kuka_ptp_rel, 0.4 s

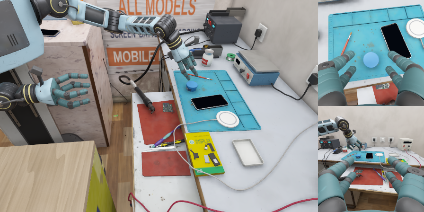R joints -6 17 -53 131 -4 -25 99, 356 122 250, 61 79 -2, 79 -61 0, 66, tips 19 -41 131, 19 41 132, -19 41 132, -19 -41 131. L joints 4 62 6 100 -139 77 -49, 511 544 184, 47 33 -82, 57 -82 0, 65, tips 19 41 131, 19 -41 131, -19 -41 131, -19 40 131. Torso joints 640. Camera 835 -124 637, -43 59 -68, 78 62 4

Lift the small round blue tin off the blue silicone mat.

R: GRIP(66.0)
L: PTP_REL {A1 2.57, A2 -1.35, A3 -3.57, A4 -3.69, A5 -1.41, A6 -2.65, A7 -0.83}
L: GRIP(65.6)
